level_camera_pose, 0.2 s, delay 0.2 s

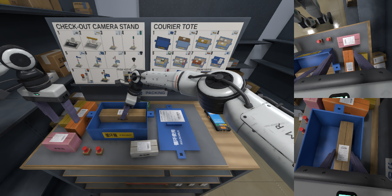R -138 433 407, -41 91 0, 0 0 100, 59. L -357 339 283, 0 100 0, -100 0 7, 88. Base. Head 0 38. Camera 506, 0 62 79, 100 0 0
R466608352459591500500500600059 L411585321500600500400500507088 B500500500 E500500

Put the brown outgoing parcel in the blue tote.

R466610352459591500500500600074
